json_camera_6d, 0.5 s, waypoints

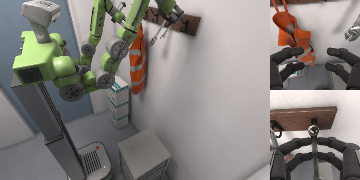R 222 -382 729, 64 29 71, 49 56 -67, 7, tips 18 -13 130, 18 10 130, -18 12 130, -18 -12 130. L -42 -455 964, 64 31 70, 42 62 -66, 44, tips 18 31 130, 18 -30 130, -18 -30 130, -18 30 130. Camera 1824, 2 -79 -62
{"right": {"position": [0.222, -0.382, 0.729], "rotation": [0.593, -0.775, -0.218, 0.491, 0.562, -0.666], "gripper": 0.007, "thumb": [0.018, -0.013, 0.130], "index": [0.018, 0.010, 0.130], "middle": [-0.018, 0.012, 0.130], "ring": [-0.018, -0.012, 0.130]}, "left": {"position": [-0.042, -0.455, 0.964], "rotation": [0.641, -0.721, -0.262, 0.423, 0.617, -0.664], "gripper": 0.044, "thumb": [0.018, 0.031, 0.130], "index": [0.018, -0.030, 0.130], "middle": [-0.018, -0.030, 0.130], "ring": [-0.018, 0.030, 0.130]}}

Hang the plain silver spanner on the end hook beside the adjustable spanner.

{"right": {"position": [0.231, -0.375, 0.741], "rotation": [0.606, -0.769, -0.205, 0.490, 0.564, -0.665], "gripper": 0.000, "thumb": [0.018, -0.010, 0.129], "index": [0.018, 0.005, 0.128], "middle": [-0.018, 0.003, 0.125], "ring": [-0.018, -0.003, 0.125]}, "left": {"position": [-0.042, -0.455, 0.964], "rotation": [0.641, -0.721, -0.262, 0.423, 0.618, -0.663], "gripper": 0.044, "thumb": [0.018, 0.030, 0.130], "index": [0.018, -0.030, 0.130], "middle": [-0.018, -0.030, 0.130], "ring": [-0.018, 0.030, 0.130]}}
